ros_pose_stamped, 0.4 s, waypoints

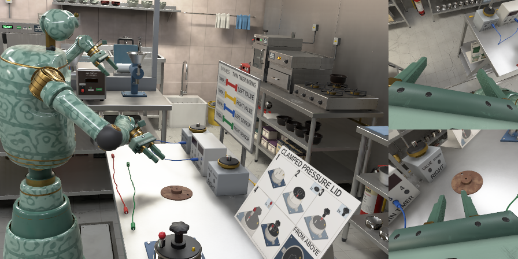R 477 -281 98, 60 -63 -49, -73 -68 -2, 34. L 344 477 319, 69 -26 -68, -46 -88 -14, 110. Base. Camera 171 -1813 708, 27 92 -29, 96 -26 7
right_pose: {position: {x: 0.4767, y: -0.2815, z: 0.0984}, orientation: {x: 0.789, y: -0.347, z: 0.468, w: 0.193}}
right_gripper: {position: 0.0337}
left_pose: {position: {x: 0.3436, y: 0.4773, z: 0.3191}, orientation: {x: 0.882, y: -0.247, z: 0.401, w: 0.035}}
left_gripper: {position: 0.1100}
base: {forward: 0.0000, left: 0.0000, turn_left: 0.000}

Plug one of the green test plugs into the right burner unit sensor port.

right_pose: {position: {x: 0.4066, y: -0.4233, z: 0.0999}, orientation: {x: 0.711, y: -0.497, z: 0.412, w: 0.279}}
left_pose: {position: {x: 0.3440, y: 0.4779, z: 0.3186}, orientation: {x: 0.882, y: -0.246, z: 0.400, w: 0.034}}
base: {forward: -0.0001, left: 0.0000, turn_left: 0.000}
